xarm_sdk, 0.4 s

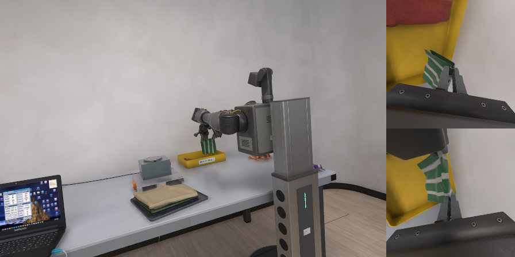R 828 -21 196, 70 10 -71, 71 -2 70, 4. L 834 86 195, 69 -15 -71, 71 -2 70, 10. Base. Camera -990 899 545, 92 -37 -12, -38 -92 -11
right.set_servo_cartesian([827.8, -21.2, 196.1, 135.3, -4.9, 93.1])
right.set_gripper_position(30)
left.set_servo_cartesian([834.0, 86.0, 194.7, 135.1, 5.2, 83.2])
left.set_gripper_position(81)
base.move(0.0, 0.0, 0.0)

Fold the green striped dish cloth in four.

right.set_servo_cartesian([865.9, -23.8, 157.5, 127.6, -4.0, 93.5])
right.set_gripper_position(0)
left.set_servo_cartesian([870.9, 84.8, 157.5, 127.6, 4.3, 82.4])
left.set_gripper_position(48)
